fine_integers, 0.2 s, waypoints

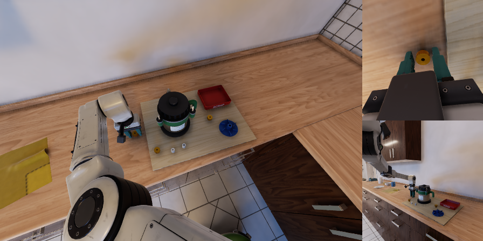R 833 321 22, 0 0 -100, 0 -100 0, 38. Base. Head -14 59. Camera 508 178 600, 50 -13 -86, -25 -97 0
83254,32140,2209,31395,3,-18,3753,0,0,0,-2496,10257

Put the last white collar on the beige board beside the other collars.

83274,32153,4264,31394,12,-11,3753,0,4,-1,-2481,10250
